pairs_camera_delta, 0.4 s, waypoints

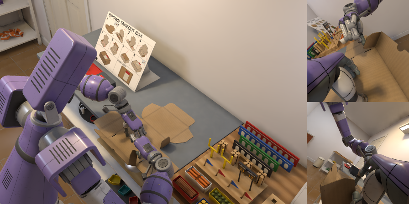R -85 201 1528, -39 13 91, -40 -91 -4, 26, tips 16 18 107, 16 75 108, 6 44 74, -10 40 66. L -99 170 1625, -3 77 63, -78 -42 47, 52, tips 15 -13 125, 21 -80 126, 4 -80 125, -12 -81 122. Base. Camera 1272, 1 -72 -69

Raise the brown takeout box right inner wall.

R: position x=+75 y=+17 z=-12 rotation rx=-11.4 ry=+7.8 rz=-2.0 index index_x=+0 index_y=+0 index_z=+0 middle middle_x=-1 middle_y=+0 middle_z=+0 ring ring_x=+0 ring_y=+0 ring_z=+0 | L: position x=-4 y=+10 z=+7 rotation rx=-1.1 ry=+0.0 rz=-0.3 grip=+2 thumb thumb_x=+5 thumb_y=+2 thumb_z=+1 index index_x=+0 index_y=+0 index_z=+0 middle middle_x=+0 middle_y=-1 middle_z=+0 ring ring_x=+0 ring_y=+0 ring_z=+0 | base forward=+0 left=+0 turn_left=+0.0
